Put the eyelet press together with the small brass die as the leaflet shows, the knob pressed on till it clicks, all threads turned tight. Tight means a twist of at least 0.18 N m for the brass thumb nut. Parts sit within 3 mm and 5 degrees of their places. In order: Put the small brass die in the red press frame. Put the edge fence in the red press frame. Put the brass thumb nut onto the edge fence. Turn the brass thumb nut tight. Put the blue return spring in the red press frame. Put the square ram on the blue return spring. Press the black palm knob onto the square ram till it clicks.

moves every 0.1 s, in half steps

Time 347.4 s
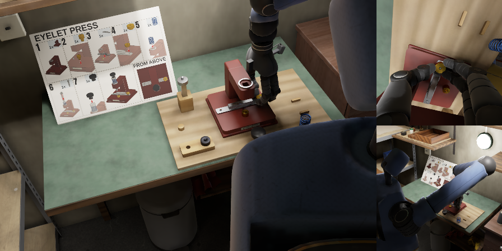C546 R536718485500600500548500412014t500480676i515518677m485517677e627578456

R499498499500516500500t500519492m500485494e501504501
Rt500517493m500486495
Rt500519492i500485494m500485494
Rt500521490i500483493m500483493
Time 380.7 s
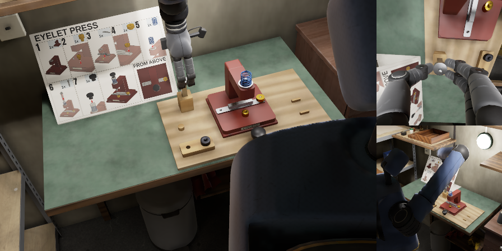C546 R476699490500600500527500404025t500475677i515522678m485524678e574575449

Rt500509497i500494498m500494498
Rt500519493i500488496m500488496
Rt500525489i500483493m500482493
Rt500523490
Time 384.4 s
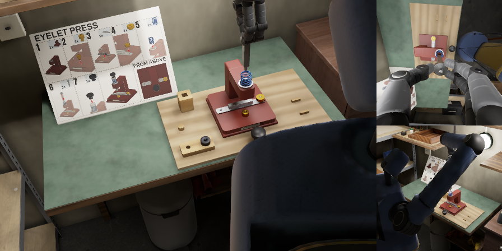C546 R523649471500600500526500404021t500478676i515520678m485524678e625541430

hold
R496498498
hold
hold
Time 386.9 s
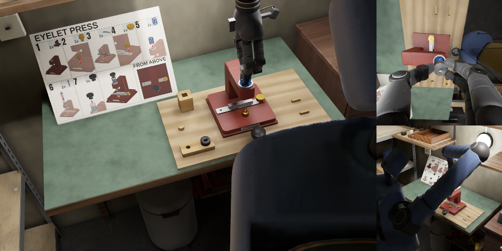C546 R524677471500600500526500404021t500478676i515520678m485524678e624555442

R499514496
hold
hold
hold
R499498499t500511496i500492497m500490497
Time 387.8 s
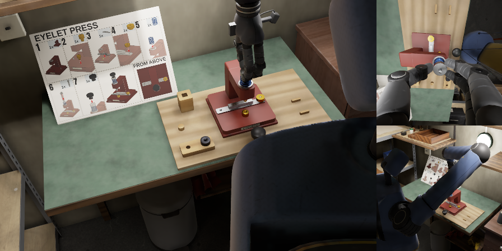C546 R524679471500600500526500404027t500475676i515522678m485526678e625556443

Rt500496500i500507500m500504500e497498500
Rt500496500
Rm500501500
R499496499t500496500i500504500m500502500
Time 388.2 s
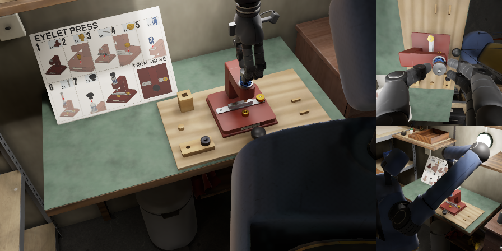C546 R524679471500600500526500404035t500471677i515528678m485529678e624555442

R499484499t500491500i500508500m500507500
R499470499i500508500m500507500
R506456495500508500500t500495500
R516452491500516500500
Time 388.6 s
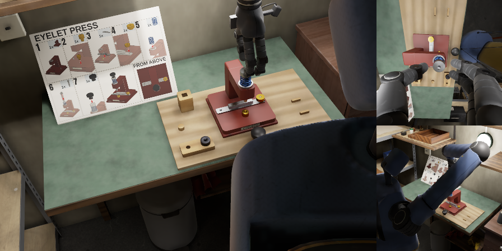C546 R525672470500600500523500403051t500462677i515536678m485536678e626553440

R529470484500526500500
R535496482500534500500e537506496
R529520482499540499500
R521530481499540499500
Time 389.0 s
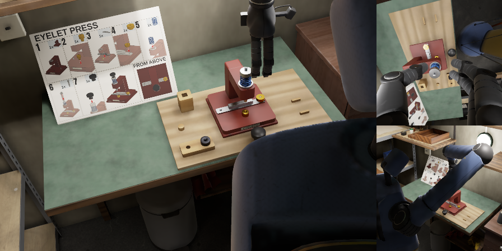C546 R532673467500600500498500400052t500462677i515537678m485536678e633553439

R508538479499538499500
R498546477500538500500
R490554474500540500500
R487560471500540500500e489542532
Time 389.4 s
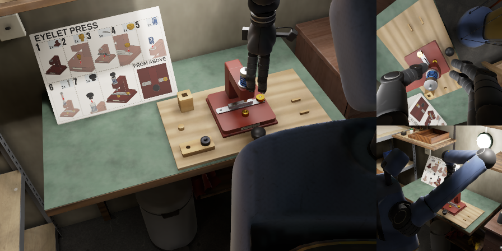C546 R532683463500600500469500405052t500462677i515537678m485536678e635561444

R487560471500538500500e486540529
R490562468500538500500
R493560469500538500500
R497560467500538500500
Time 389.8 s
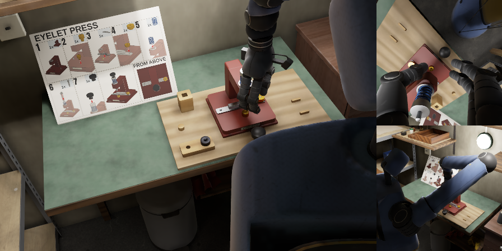C546 R530697457500600500444500417052t500462677i515537678m485536678e632569450

R500560467500538500500
R502556469500538500500e496544522
R501544475500530500500
R502530482500522500500
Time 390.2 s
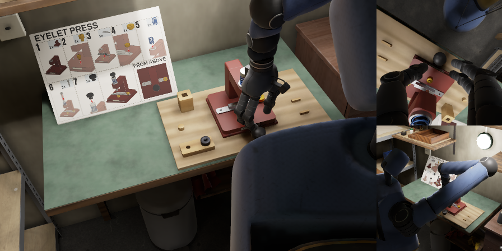C546 R531707451500600500426500433052t500462677i515537678m485536678e631578455

R501516489
R499504496500504500500
hold
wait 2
R497510500
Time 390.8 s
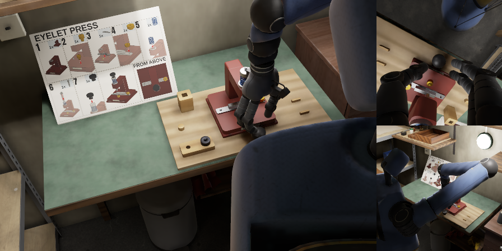C546 R531709450500600500424500436052t500462677i515537678m485536678e631580456

R497526503
R497546503
R497556500e489538518
R499550499
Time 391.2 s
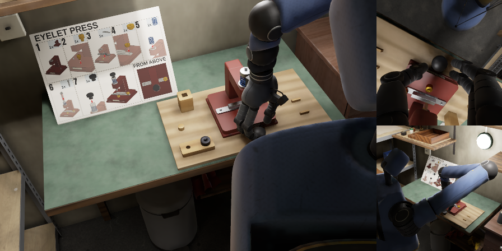C546 R531718451500600500424500436052t500462677i515537678m485536678e629586459

R499534496
R497516497
hold
R499498499
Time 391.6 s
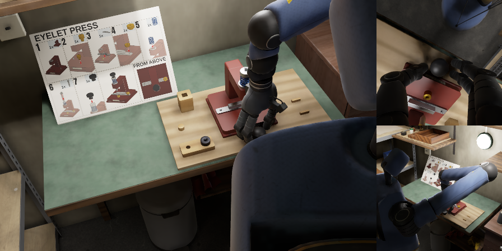C546 R531722451500600500424500436052t500462677i515537678m485536678e628589460

hold
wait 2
Rt500505500i500495500m500495500
hold
Rt500505500i500495500m500495500
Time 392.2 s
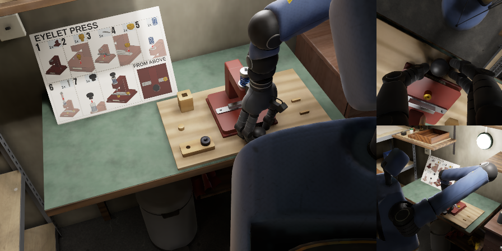C546 R531722451500600500424500436043t500466677i515533678m485532678e628589460

Rt500505500i500495500m500495500
Rt500505500i500495500m500495500
Rt500505500i500495500m500495500
Rt500499500i500501500m500495500
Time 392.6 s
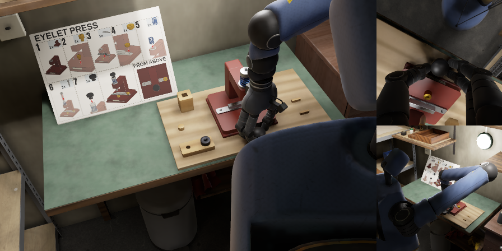C546 R531722451500600500424500436036t500470677i515529678m485528678e628589460

Rt500505499i500496499m500496499
Rt500516494i500488496m500489496
Rt500526490i500481494m500483494
Rt500520493i500485496m500486496
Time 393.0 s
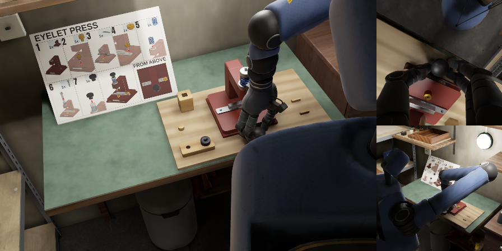C546 R531722451500600500424500436032t500472676i515528678m485526678e628589460

Rt500520493i500484495m500485495
hold
Rt500521493i500483495m500484495
hold
R499492499t500522492i500482495m500483494
R499482499
R499470499500498500500t500523491i500481494m500482494
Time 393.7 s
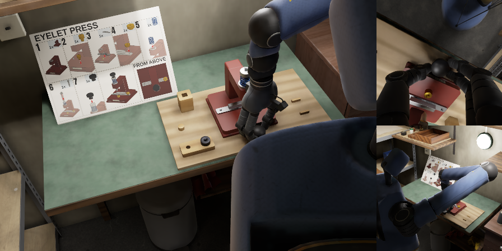C546 R531721451500600500424500436032t500472676i515528678m485526678e629588460

R497460500500496500500
R496448504500490500500t500524491i500480494m500481494
R495438510500478500500e507454478
R495432513500468500500
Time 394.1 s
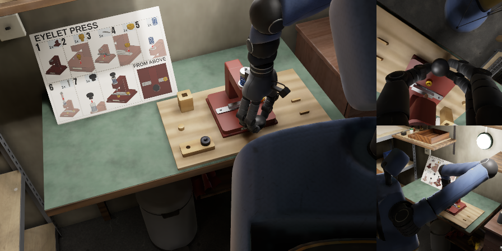C546 R531709453499600500432500427032t500472676i515528678m485526678e630581457

R495430513500464500500t500526490i500478493m500479493
R498430513499464499500t500527489
R498430513499464499500
R497430511500464500500e509450471
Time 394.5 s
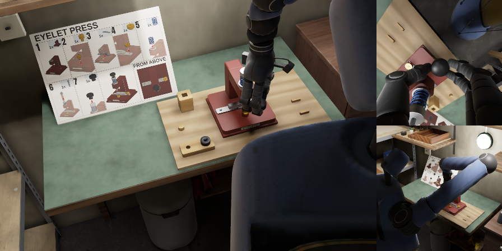C546 R531697455500600499450499413032t500472676i515528678m485526678e632571451

R500428508501464499500
R500426506501464499500
R498424504500464500500
R498424507500464500500
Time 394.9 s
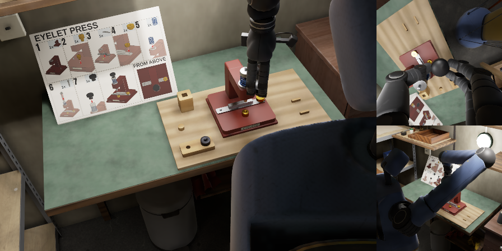C546 R531680457500600500478500402032t500472676i515528678m485526678e634560444

R494424508500464500500e502454466
R487432515500464500500e490456468
R478444526500464500500
R471460537499464499500
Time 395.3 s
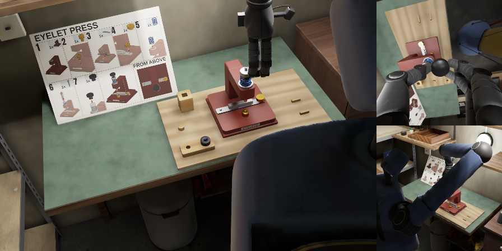C546 R528667461499600500505500400032t500472676i515528678m485526678e633551437

R470474544501464499500
R472488544501468499500
R480500532500476500500
R486504518501486501500
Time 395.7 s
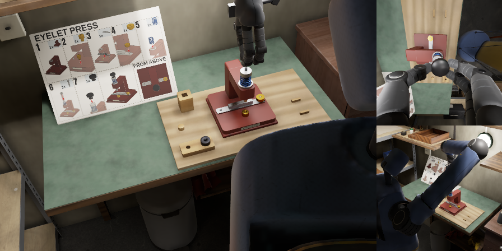C546 R523665470500600499525499403032t500472676i515528678m485526678e626549437

hold
hold
hold
hold
hold
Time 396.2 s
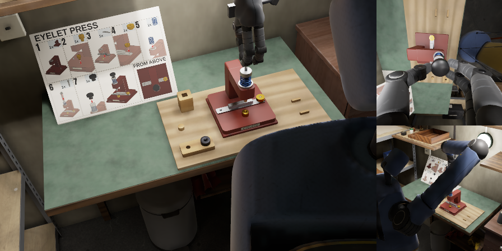C546 R523666470499600500526500403032t500472676i515528678m485526678e626549437

R497502500
R496506501
R496506501
R496506501
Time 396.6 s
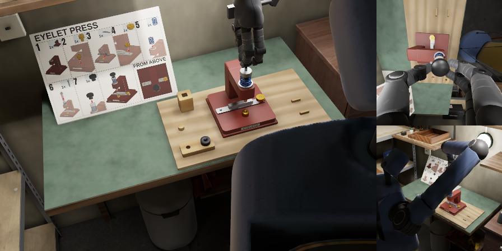C546 R523667471499600500526500403032t500472676i515528678m485526678e625550438

R497506500
R499508499
R497510497
R497510497
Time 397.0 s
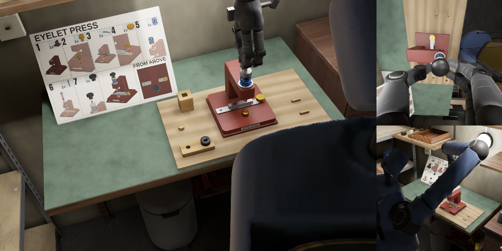C546 R523669471499600500526500403032t500472676i515528678m485526678e625551439

R497508497
R497506497
R499504499
hold
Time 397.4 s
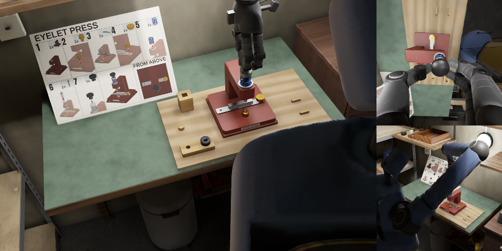C546 R523671471499600500526500403032t500472676i515528678m485526678e625552440

hold
hold
R497504497
R497508497
R497514497e493504504
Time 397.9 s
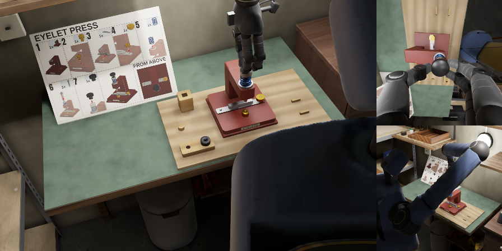C546 R523672471499600500526500403032t500472676i515528678m485526678e625553440

R497514497e493506504
R497518497
R499522499
R499522499
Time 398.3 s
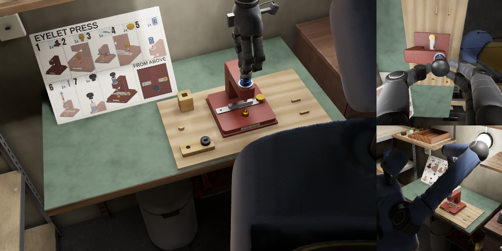C546 R523673471499600500526500403032t500473676i515528677m485526678e624552440

hold
hold
R499510499
R499500499
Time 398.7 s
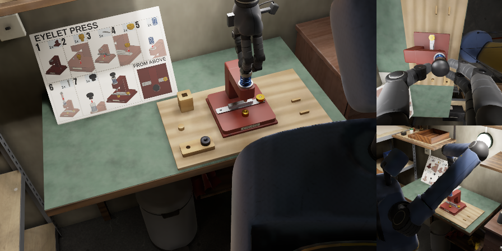C546 R523672471500600500526500403032t500473676i515528677m485526678e624553440

R499490499
R500482497
R499482496
R497486497
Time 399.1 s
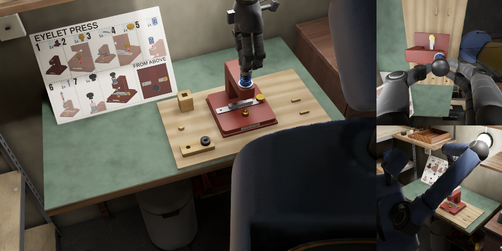C546 R523671471500600500526500403032t500473676i515528678m485526678e625552439

hold
hold
hold
R497502497
R497506497
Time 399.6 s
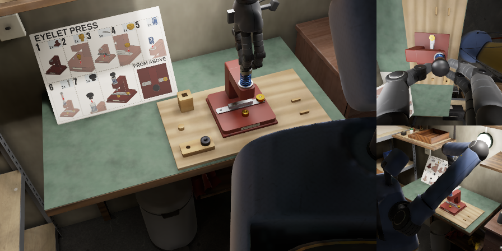C546 R523670471500600500526500403032t500473676i515528678m485526678e625552439

R499508499
R499506499
hold
hold
Rt500520493i500483495m500484495
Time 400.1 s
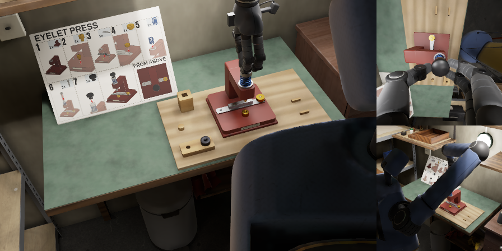C546 R523672471499600500526500403032t500473676i515528678m485526678e625553440

Rt500507498i500494499m500494499
Rt500499500i500501500m500501500
Rt500498500i500502500m500502500
Rt500497500i500503500m500503500
Rt500497500i500504500m500504500
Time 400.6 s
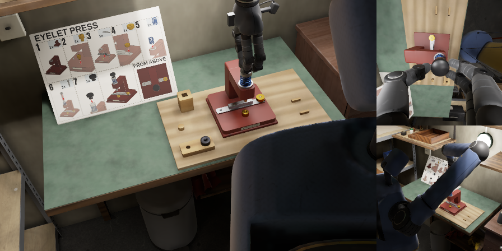C546 R523672471499600500526500403039t500469676i515531678m485529678e625552440

Rt500499500i500501500
R497492497t500492500i500508500m500510500
R497482497t500486500i500513500m500515500
R499464499t500487500
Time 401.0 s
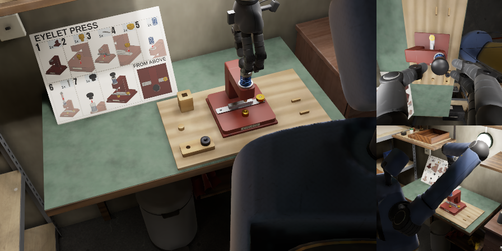C546 R523670471499600500526500403060t500458676i515541678m485541678e625552439

R502446496
R519440485e520466468
R544442471
R558452463
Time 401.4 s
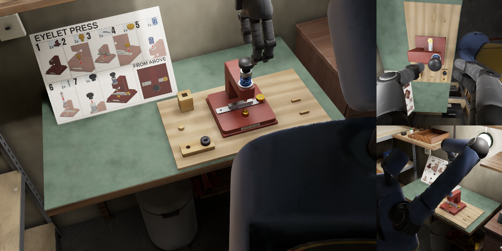C546 R527659468499600500526501403069t500454676i515545678m485545678e631545433

R557464465
R542476472
R526484481
R511490488
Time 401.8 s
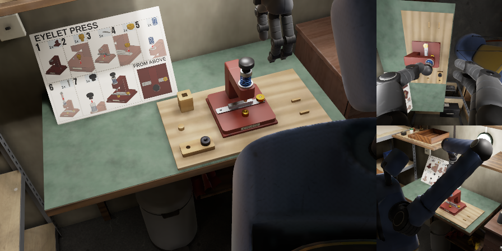C546 R538654462499600501526501403069t500454676i515545678m485545678e641542428

hold
hold
R499500499
hold
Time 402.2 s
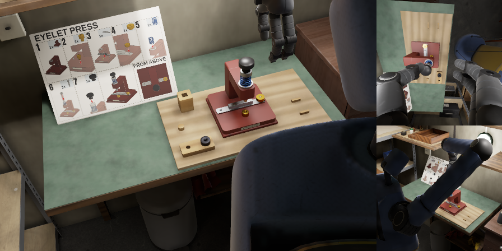C546 R538654462499600500526500403069t500454676i515545678m485545678e642542427

hold
hold
hold
hold
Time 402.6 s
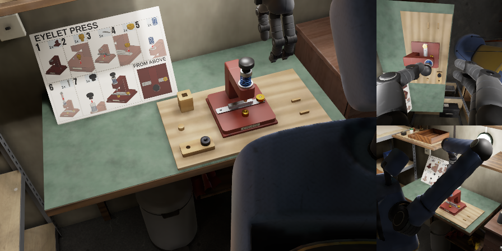C546 R538654462499600500526500403069t500454676i515545678m485545678e642542427

hold
hold
hold
hold
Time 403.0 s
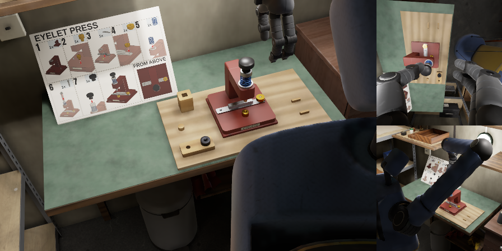C546 R538654462500600500526500403069t500454676i515545678m485545678e642542427

done
